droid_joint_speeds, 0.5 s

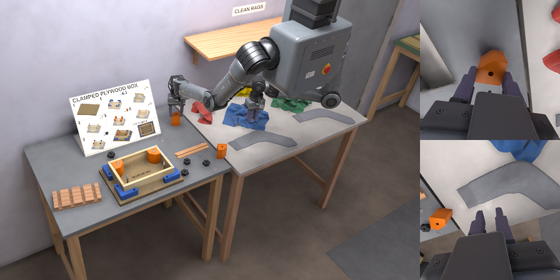R joints -10 13 -50 116 1 -100 63, 230 -19 167, 0 0 -100, -23 -97 0, 22. L joints 25 3 -2 53 -17 -78 -13, 559 239 76, 0 0 -100, -51 -86 0, 50. Torso joints 686. Base. Camera -944 1244 1420, 59 -49 -64, -59 -80 8

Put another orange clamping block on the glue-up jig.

[0.00, 0.00, 0.00, 0.00, 0.00, 0.00, 0.00, 0.76, -0.13, -0.09, 0.26, 0.69, -0.20, -0.59, -0.07, 0.58, 0.000, 0.000, 0.000, 0.000]
